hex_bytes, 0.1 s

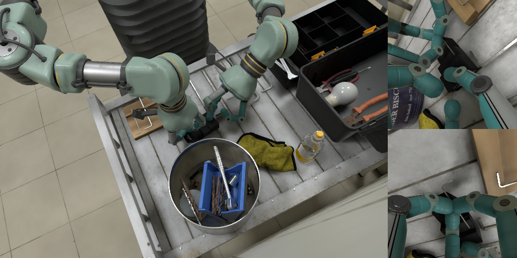R -97 626 298, 2 100 2, 44 -2 90, 0, tips 0 -7 132, 6 3 133, -7 4 133. L -29 609 329, -66 62 -43, -26 35 90, 12, tips 0 -4 145, 17 -10 108, -16 -9 108. Base. Camera 643, -11 90 43, 99 12 0

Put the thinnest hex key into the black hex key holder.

7FE812807800800800FFF800800800800800800800800800800800800800800800D8B800800800800800800800800800800800800
